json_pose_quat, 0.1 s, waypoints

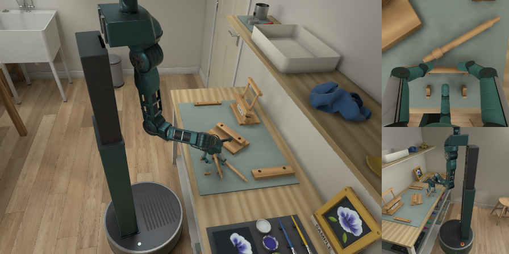R 371 -189 58, 30 -7 -95, -65 -74 -15, 57, tips 0 -37 152, 32 18 153, -32 19 152. Base. Camera -144 -913 1035, 33 68 -66, 92 -39 6
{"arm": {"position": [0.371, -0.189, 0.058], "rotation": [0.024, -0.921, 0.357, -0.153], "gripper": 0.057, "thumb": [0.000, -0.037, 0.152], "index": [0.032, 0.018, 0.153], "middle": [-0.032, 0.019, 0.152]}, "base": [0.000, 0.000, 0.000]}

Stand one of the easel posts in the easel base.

{"arm": {"position": [0.377, -0.191, 0.040], "rotation": [0.028, -0.920, 0.357, -0.157], "gripper": 0.048, "thumb": [0.000, -0.031, 0.151], "index": [0.024, 0.014, 0.151], "middle": [-0.026, 0.015, 0.151]}}
